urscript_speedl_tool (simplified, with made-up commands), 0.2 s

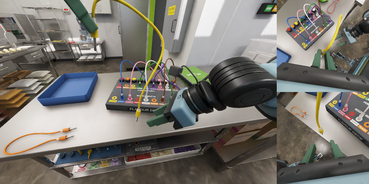R 52 246 189, -61 76 22, 50 15 85, 46. L -104 5 244, 41 88 23, 47 1 -88, 13. Base. Head 0 37. Camera 1282, 0 60 80, 100 0 0

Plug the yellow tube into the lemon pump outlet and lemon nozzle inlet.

right: speedl(in_tool([0.013, 0.000, 0.039, 0.00, 0.00, 0.00]), a=5)
right: rq_move(149)
left: speedl(in_tool([0.000, 0.000, 0.000, 0.00, 0.00, 0.00]), a=5)
left: rq_move(254)
set_base([0.000, 0.000, 0.00])
set_head([0.00, 0.00])
